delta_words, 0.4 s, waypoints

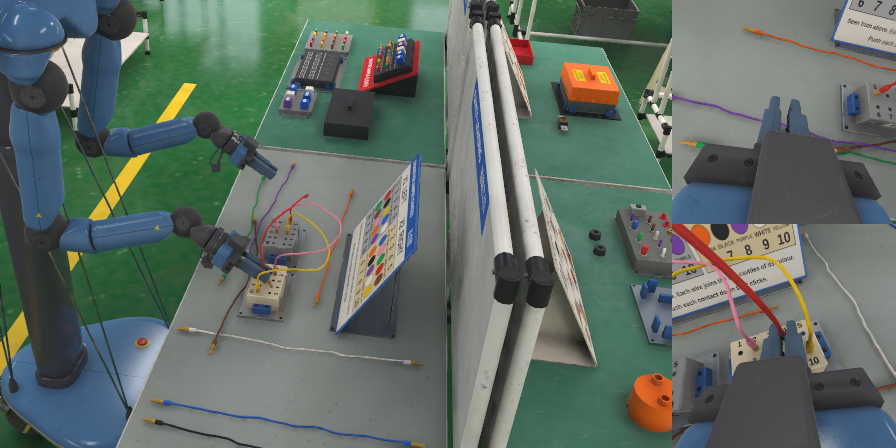R -102 1105 1401, 86 45 -25, -28 0 -96, 9. L -121 1090 1850, 81 58 -9, -11 0 -99, 12. Base. Camera 1189, 3 56 83, 100 -6 0

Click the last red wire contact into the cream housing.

R right 5 up 4 near 2 tipleft 2 close 8 L right 1 tipaway 0 B500500500
